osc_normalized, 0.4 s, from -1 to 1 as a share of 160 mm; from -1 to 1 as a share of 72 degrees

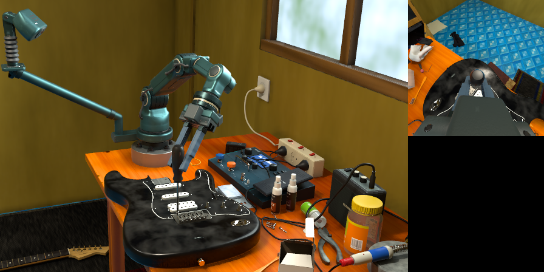R 458 -95 898, 33 -56 -77, -86 -51 0, 23. Camera 1474 -485 1359, -86 38 -34, 40 92 3

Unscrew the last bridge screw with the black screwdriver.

[-0.001, 0.003, -0.025, -0.003, -0.003, 0.233, 1.00]
